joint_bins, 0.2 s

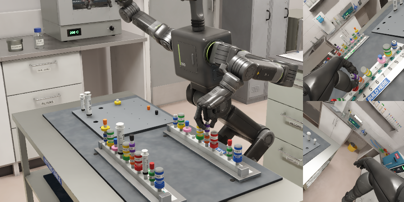R joints 148 65 -77 89 -84 115 -154, 369 -394 1273, 0 0 -100, 100 0 0, 96, tips 15 -12 123, 21 106 124, 4 106 125, -13 107 122, -28 104 102. L joints 115 94 -92 82 104 -71 -26, 425 592 976, 3 -3 -100, -97 22 -4, 14, tips 14 -31 125, 24 -58 126, 7 -63 125, -11 -43 56, -22 -41 51. Torso joints 213. Base. Camera 1241 1654 1534, -46 -82 -33, -87 50 -2

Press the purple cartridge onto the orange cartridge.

128 128 128 128 128 128 128 255 128 128 128 128 128 128 128 128 128 128 128 128 128 128 128 131 125 135 126 125 119 132 99 129 135 128 128 118 127 128 119 128 128 129 132 128 130 131 128 128 128 128
